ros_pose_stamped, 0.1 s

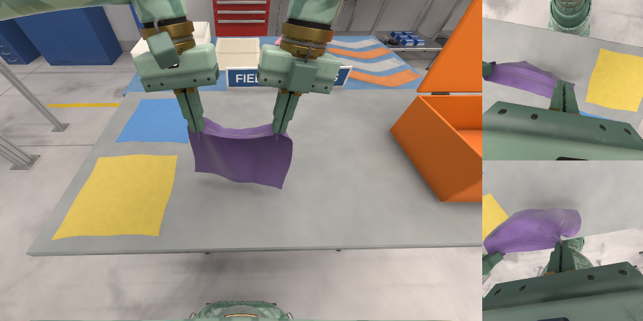R 430 -71 233, -20 13 -97, -2 -99 -12, 2. L 432 82 235, -20 -12 -97, 1 99 -13, 2. Base. Head 0 52. Camera 162 0 467, 62 0 -78, 0 -100 0
right_pose: {position: {x: 0.4299, y: -0.0708, z: 0.2335}, orientation: {x: -0.993, y: 0.006, z: 0.101, w: 0.063}}
right_gripper: {position: 0.0020}
left_pose: {position: {x: 0.4316, y: 0.0817, z: 0.2348}, orientation: {x: -0.013, y: -0.993, z: 0.062, w: 0.099}}
left_gripper: {position: 0.0024}
base: {forward: 0.0000, left: 0.0000, turn_left: 0.000}
head: {pan: 0.000, tilt: 0.900}

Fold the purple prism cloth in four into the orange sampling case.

right_pose: {position: {x: 0.4180, y: -0.0709, z: 0.2487}, orientation: {x: -0.994, y: 0.005, z: 0.092, w: 0.063}}
right_gripper: {position: 0.0000}
left_pose: {position: {x: 0.4197, y: 0.0817, z: 0.2490}, orientation: {x: -0.013, y: -0.994, z: 0.062, w: 0.090}}
left_gripper: {position: 0.0053}
base: {forward: 0.0000, left: 0.0002, turn_left: 0.000}
